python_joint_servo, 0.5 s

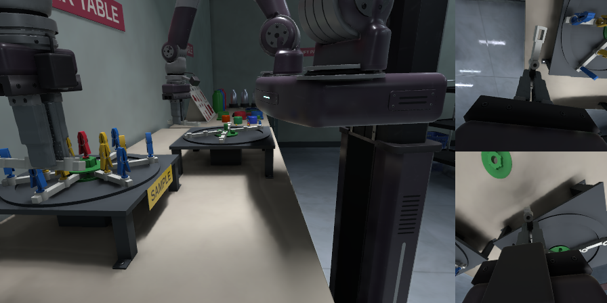R joints 23 20 33 103 2 22 6, 381 -319 150, 2 1 -100, -51 -86 -2, 10. L joints 14 27 22 89 0 42 150, 467 291 206, -1 0 -100, -28 -96 1, 11. Torso joints 729. Base. Camera 267 624 291, -5 -96 -27, -100 7 -3
right.servo_j([0.396, 0.348, 0.583, 1.803, 0.037, 0.392, 0.106])
right.gripper.move(0.010)
left.servo_j([0.248, 0.474, 0.388, 1.559, 0.000, 0.732, 2.613])
left.gripper.move(0.011)
torso.move(0.729)
base.move(0.000, 0.000, 0.000)

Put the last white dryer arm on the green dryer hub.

right.servo_j([0.649, 0.245, 0.643, 1.945, 0.018, 0.297, 0.004])
right.gripper.move(0.000)
left.servo_j([0.248, 0.476, 0.388, 1.556, -0.001, 0.731, 2.614])
left.gripper.move(0.000)
